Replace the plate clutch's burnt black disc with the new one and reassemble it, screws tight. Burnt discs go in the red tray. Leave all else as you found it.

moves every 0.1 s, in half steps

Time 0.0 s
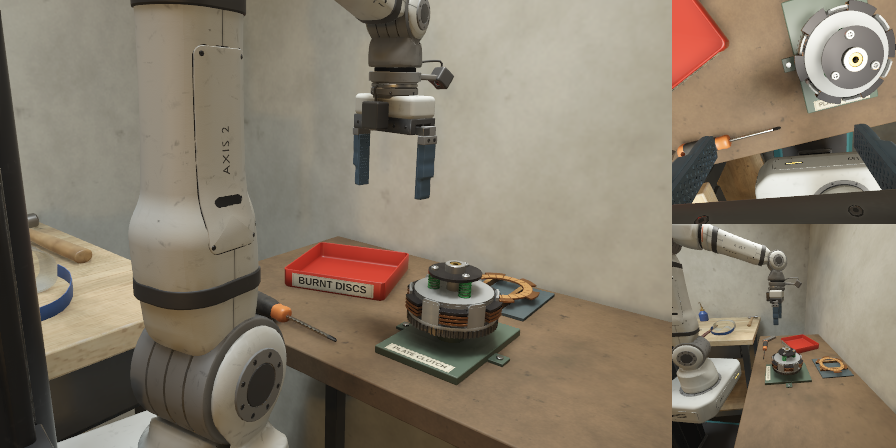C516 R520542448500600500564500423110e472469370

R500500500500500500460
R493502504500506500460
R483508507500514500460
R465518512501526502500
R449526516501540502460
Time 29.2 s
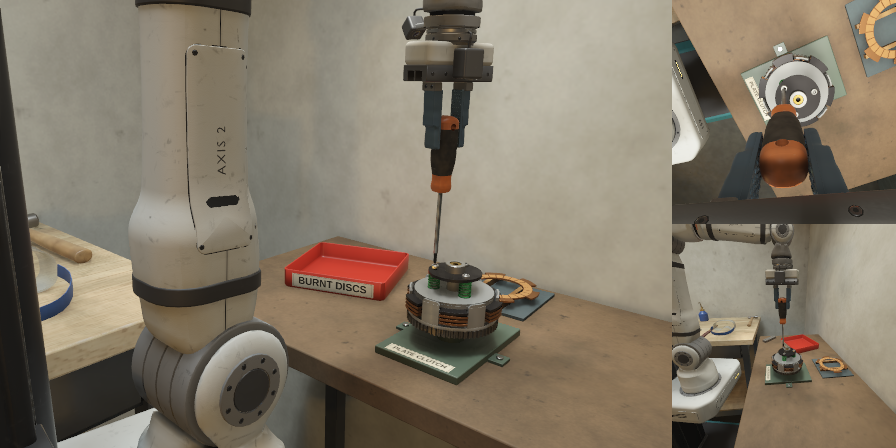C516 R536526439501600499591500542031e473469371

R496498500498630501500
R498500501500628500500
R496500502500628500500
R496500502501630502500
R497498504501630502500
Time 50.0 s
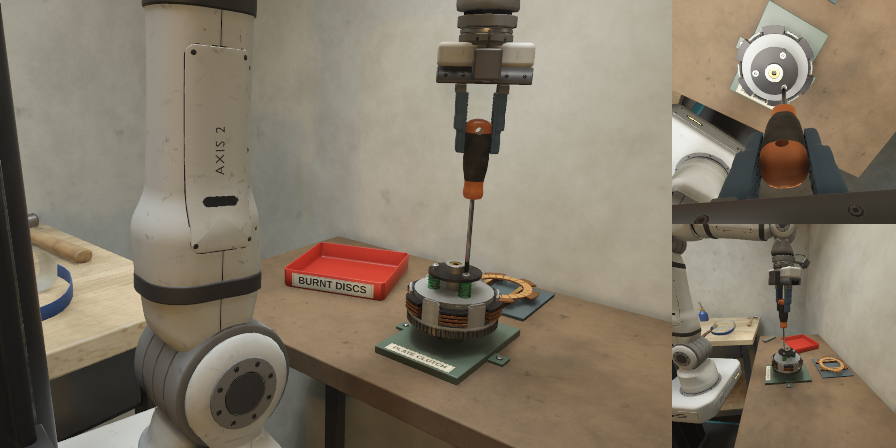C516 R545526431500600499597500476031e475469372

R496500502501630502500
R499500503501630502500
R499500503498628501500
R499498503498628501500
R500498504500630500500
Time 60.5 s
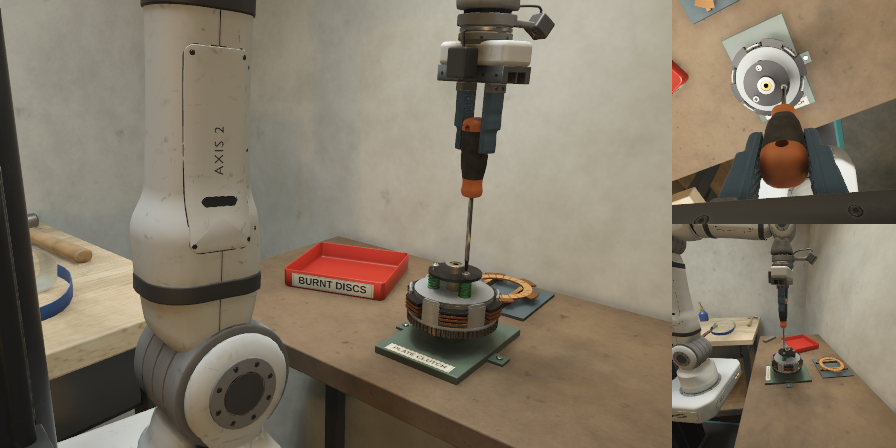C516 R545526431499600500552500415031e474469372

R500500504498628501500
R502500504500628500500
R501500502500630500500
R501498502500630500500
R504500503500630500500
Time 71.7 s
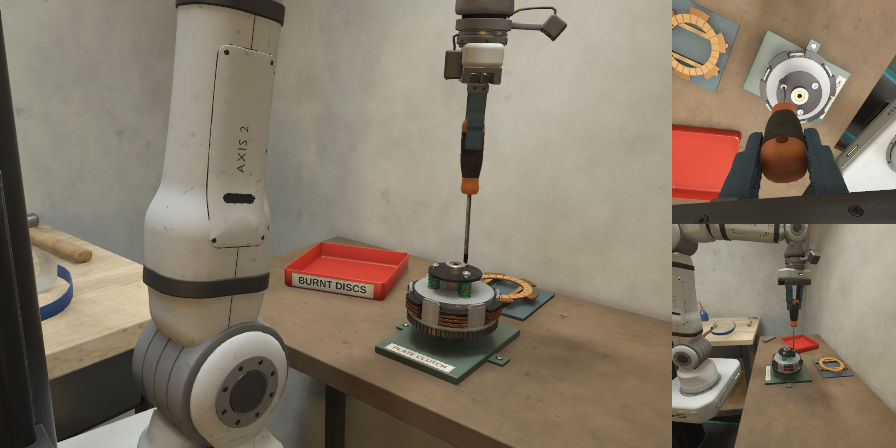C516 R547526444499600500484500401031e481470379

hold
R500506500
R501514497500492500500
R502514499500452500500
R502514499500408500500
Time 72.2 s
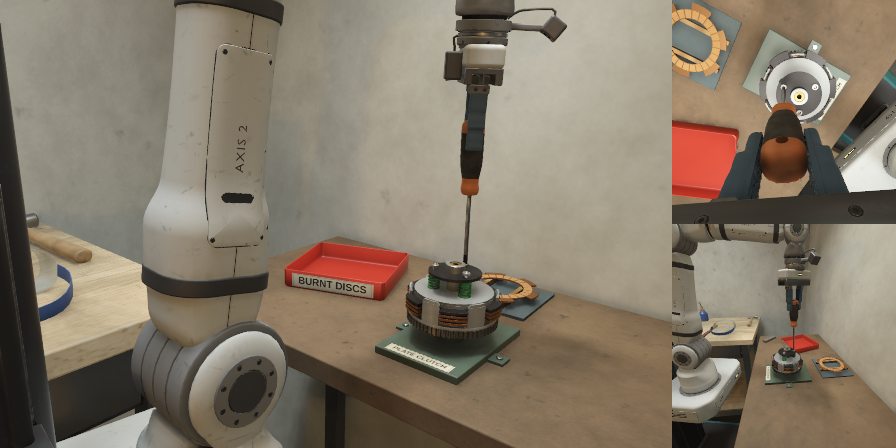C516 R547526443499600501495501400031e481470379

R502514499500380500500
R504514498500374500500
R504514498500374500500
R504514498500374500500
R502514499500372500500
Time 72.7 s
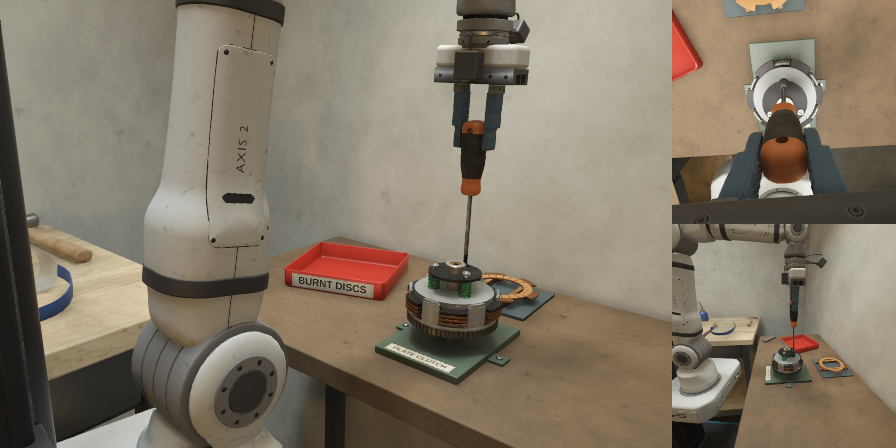C516 R547526443499600499583500445031e481470379

R503514501500372500500
R504514503500372500500
R504514503500374500500
R504514503500374500500
R504514503500374500500
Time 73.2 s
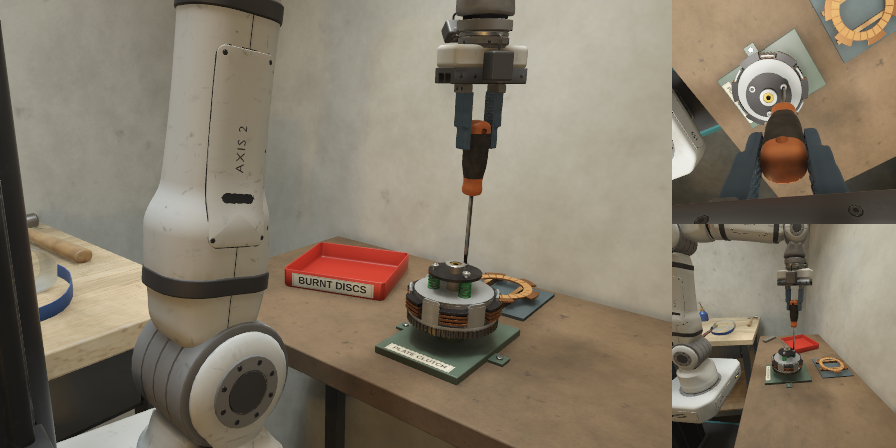C516 R548526443501600499588499547031e481470379

R504514503498372501500
R502514504500372500500
R502514504500372500500
R500514504500374500500
R500514504498374501500
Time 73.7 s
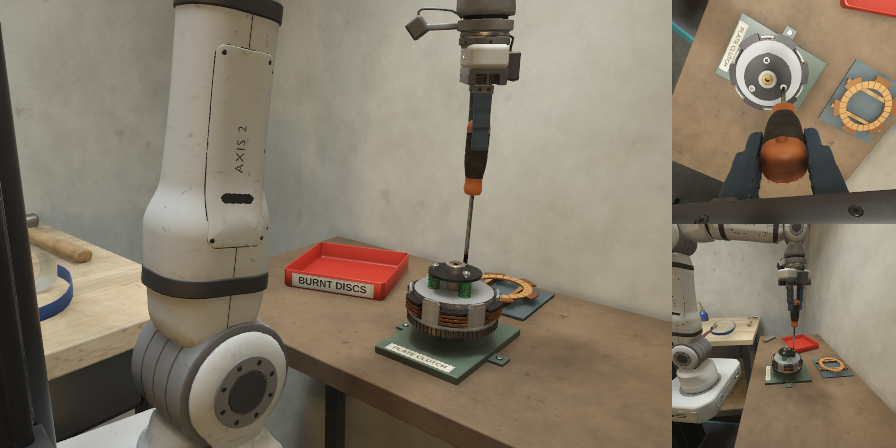C516 R548526443502600501500499600031e481470379

R500512504498380501500
R499506503498420501500
R500498500498474501500
R499498498498542501500
R500498496498594501500
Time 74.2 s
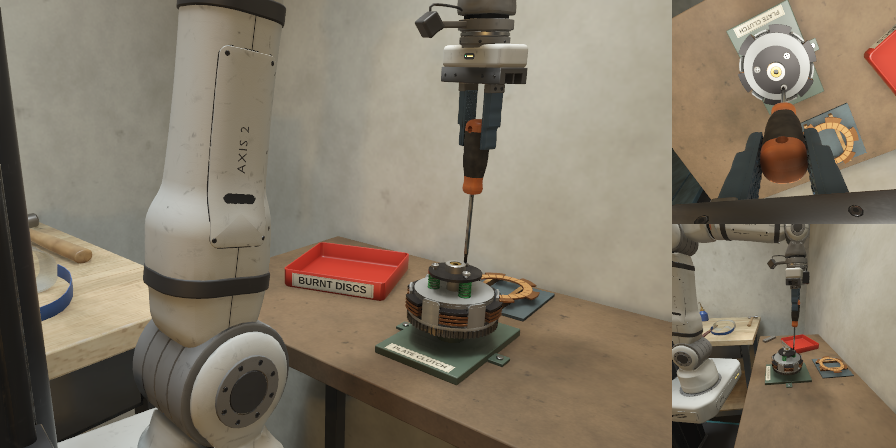C516 R548526444501600501457500590031e481470379

R500498496500622500500
R500498496500628500500
R498500496498628501500
R499500498499628503500
R497500499498628501500
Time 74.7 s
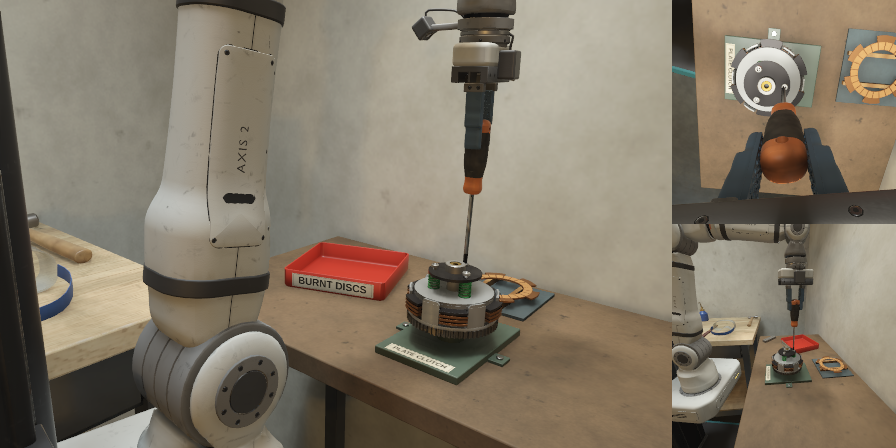C516 R548526443501600499559500581031e481470379

R497500499500630500500
R496500497500630500500
R497498499500630500500
R496498500499630503500
R496500502499630503500
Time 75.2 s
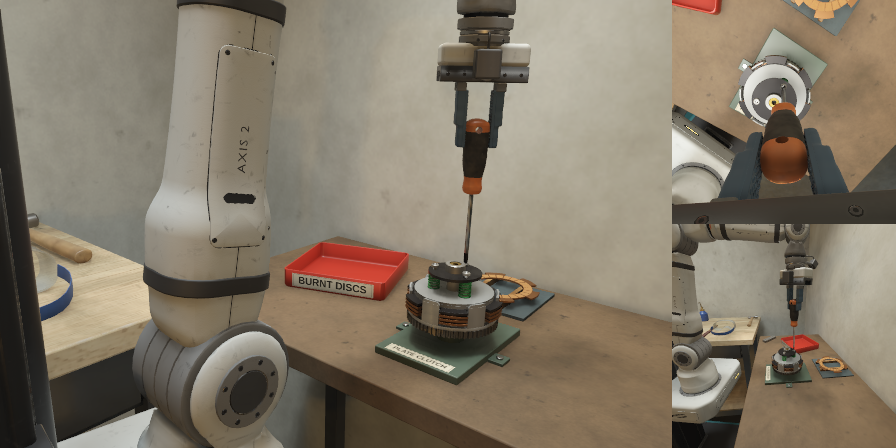C516 R548526443500600499600500494031e481470379

R496500502500628500500
R496500502500628500500
R496498502500630500500
R499500503498630501500
R499500503498630501500
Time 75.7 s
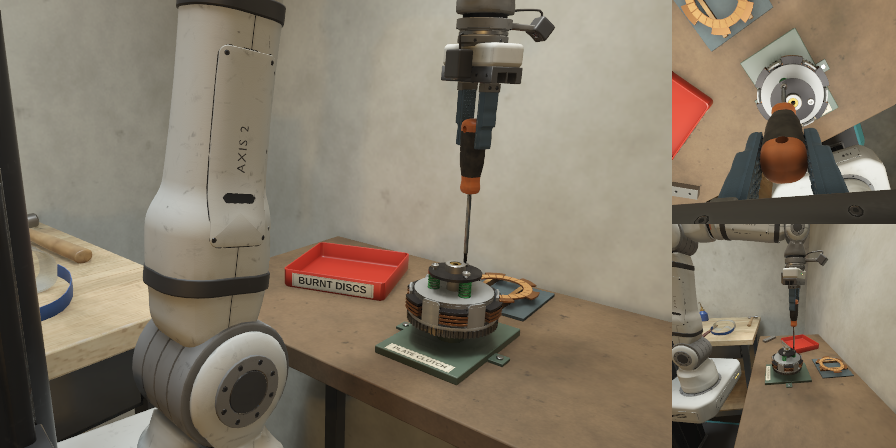C516 R547526443499600500529500404031e481470379

R500500504500628500500
R501498502500630500500
R501498502500630500500
R504500503500630500500
R504500503500620500500
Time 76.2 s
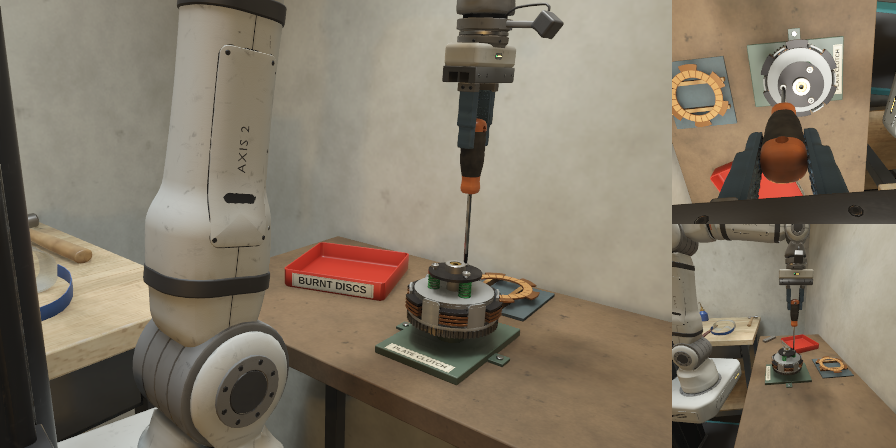C516 R547526444499600501427500432031e481470379

R503508501500580500500
R500514500500526500500
R499514498500458500500
R499514498500404500500
R499514498500376500500
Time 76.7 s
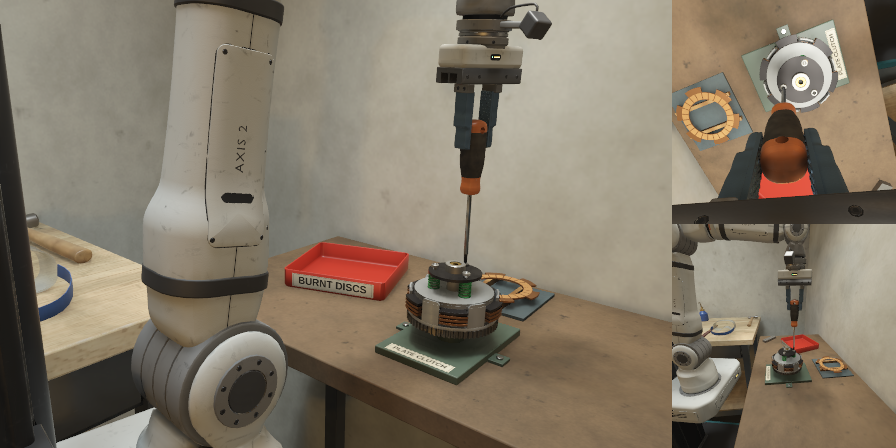C516 R547526444499600502423501436031e481470379

R499514498499370498500
R499514498499368498500
R501514497499368498500
R502514499500368500500
R504514498500368500500
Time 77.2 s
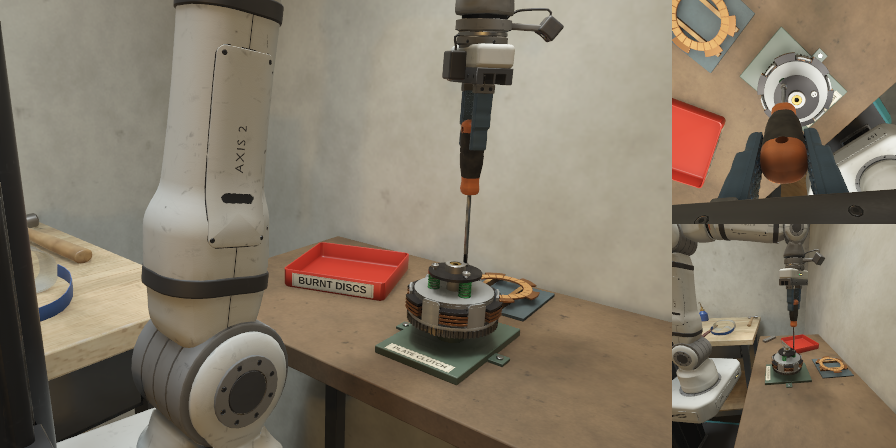C516 R547526443499600500523501403031e481470379

R504514498500366500500
R504514498500368500500
R503514501500368500500
R503514501500368500500
R503514501500368500500
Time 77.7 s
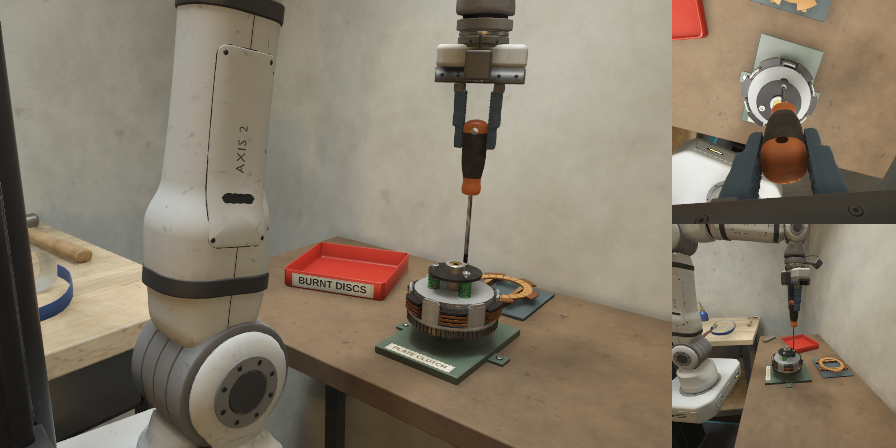C516 R547526443500600499597500477031e481470379

R503514501500368500500
R504514503500368500500
R504514503500366500500
R504514503498368501500
R502514504498368501500
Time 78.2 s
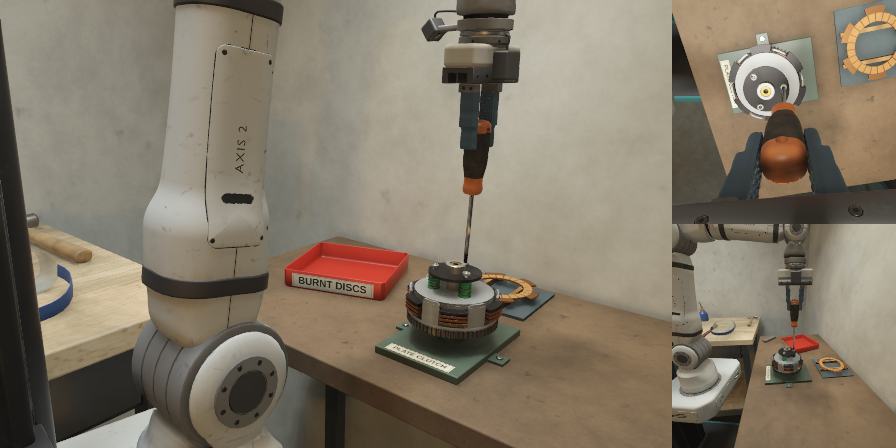C516 R548526443502600500571499570031e481470379

R503514505498368501500
R500514504500368500500
R500514504500368500500
R499514503500376500500
R499514503498416501500
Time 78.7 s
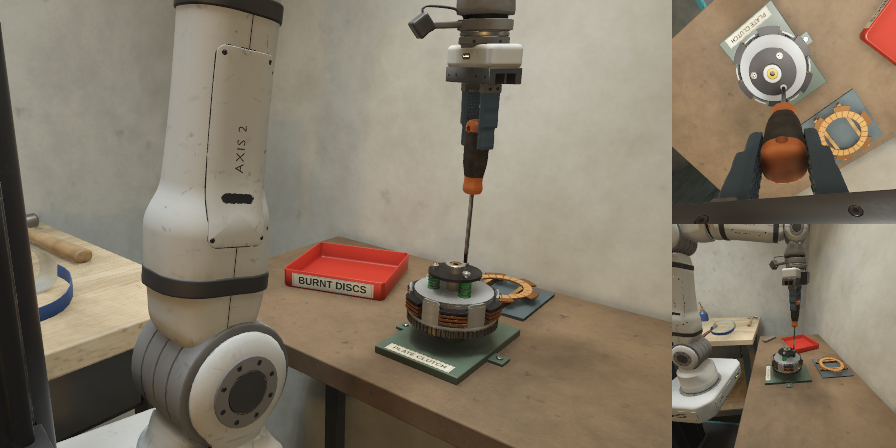C516 R548526444502600501470499595031e481470379

hold
hold
hold
R500506500
R500500500498506501500
R500498500499546503500
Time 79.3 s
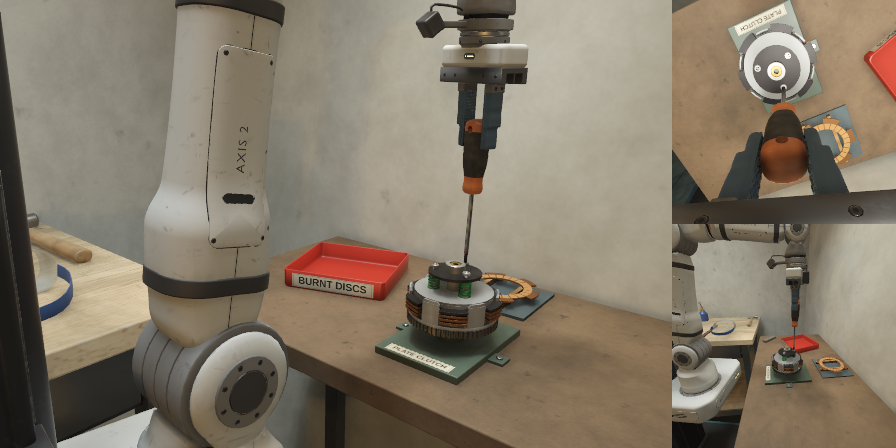C516 R548526444501600501448500586031e481470379

R501498497499592503500
R500498496498622501500
R500498496498628501500
R498498496498630501500
R498500496498630501500
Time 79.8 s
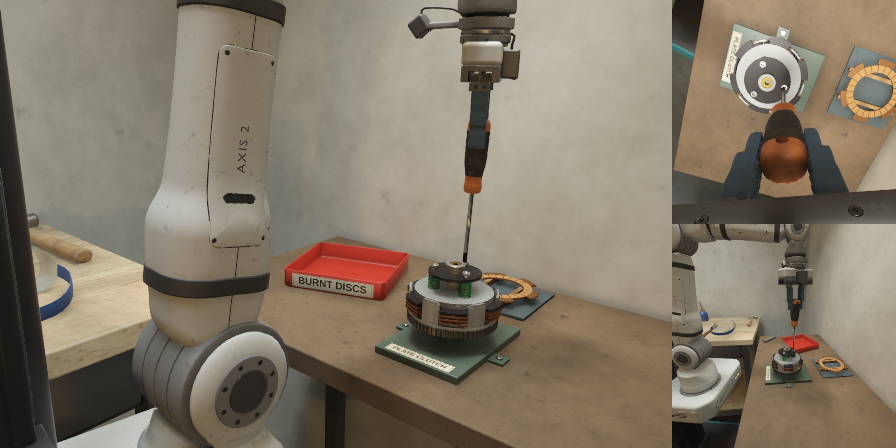C516 R548526443501600500529500596031e481470379

R499500498500630500500
R496500497500628500500
R496500497500628500500
R497500499498630501500
R496500502498630501500
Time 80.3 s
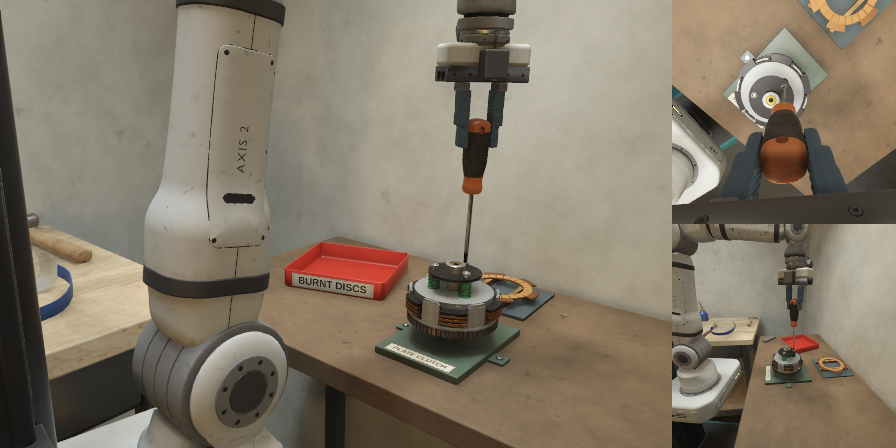C516 R548526443500600499600500506031e481470379

R496498502498630501500
R496498500500630500500
R496498502500630500500
R496500502500628500500
R499500503500628500500
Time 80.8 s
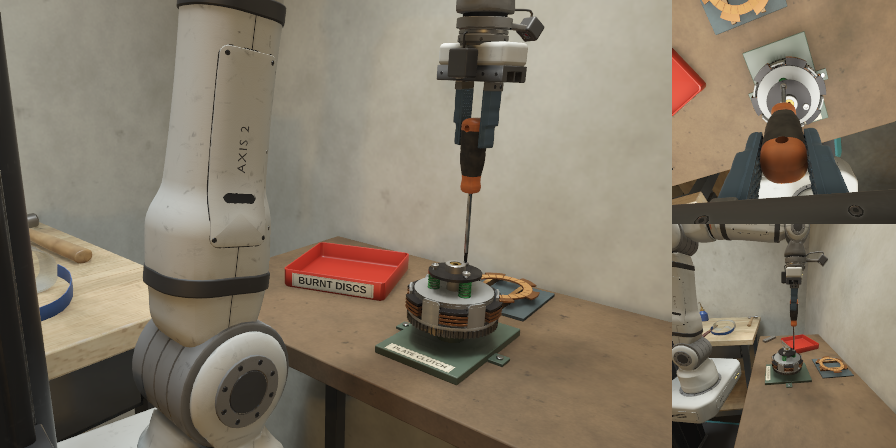C516 R547526443499600499549500413031e481470379

R499500503500630500500
R499500503500630500500
R500500504501630502500
R502500504500630500500
R504498503500630500500
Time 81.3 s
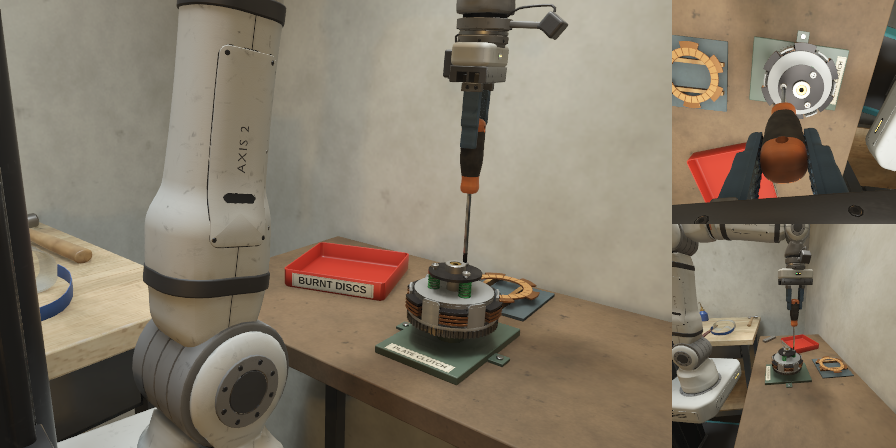C516 R547526444499600501444500417031e481470379

R503500501500620500500
R503508501500580500500
R500514500500526500500
R499514498500458500500
R499514498500404500500
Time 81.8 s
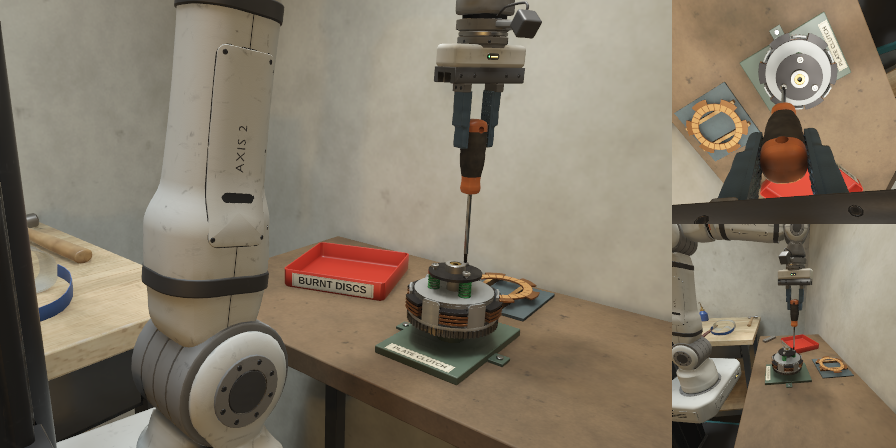C516 R547526444500600502413501452031e481470379

R499514498498376501500
R499514498497368499500
R499514498499368498500
R501514497500368500500
R503514496500368500500
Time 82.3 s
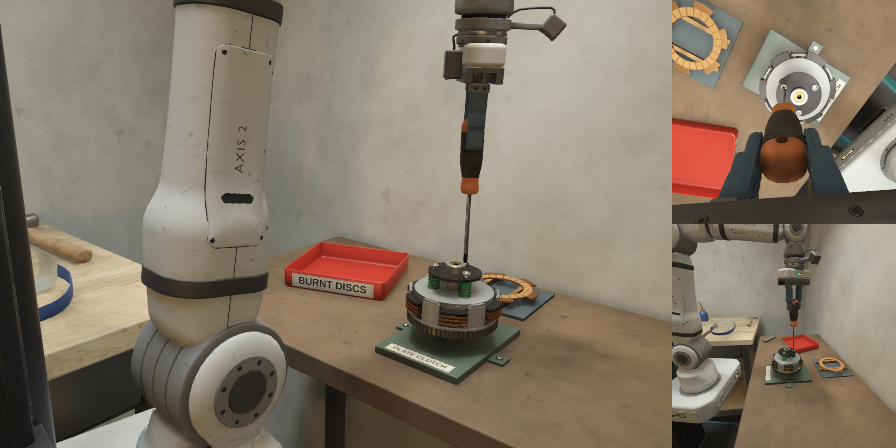C516 R547526443499600501501501400031e481470379

R504514498500368500500
R502514499500368500500
R503514501500368500500
R504514500500368500500
R504514500500368500500
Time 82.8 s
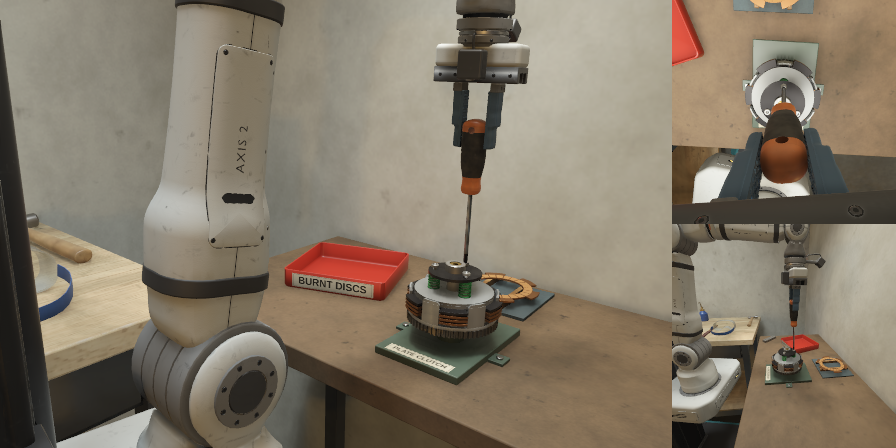C516 R547526443500600499590500457031e481470379

R504514500500368500500
R504514503500368500500
R504514503500368500500
R502514504500368500500
R502514504500368500500
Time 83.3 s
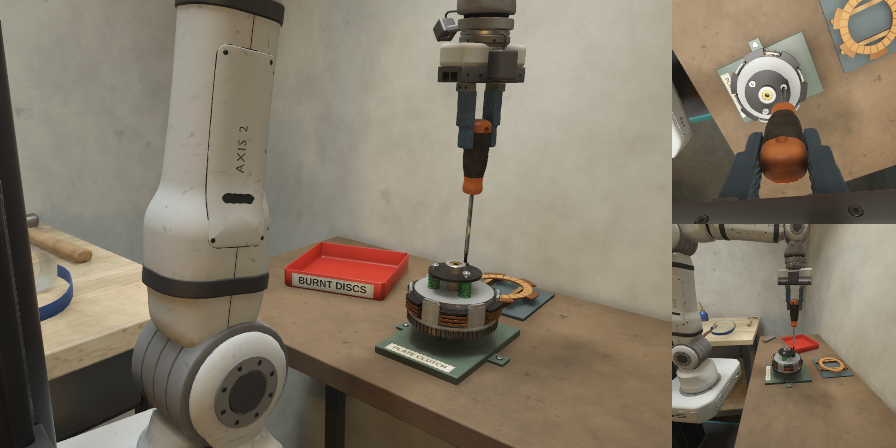C516 R548526443501600499585499552031e481470379

R502514504500366500500
R502514504500366500500
R500514504500368500500
R500514504498368501500
R500512504498376501500
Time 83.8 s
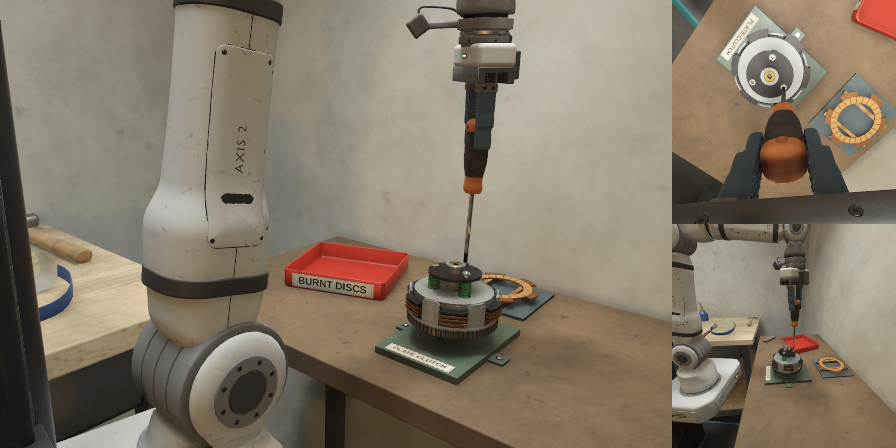C516 R548526444502600501480499598031e481470379

R499506503498418501500
R500498500498472501500
R500498500498540501500
R501498497499592503500
R501498497500622500500
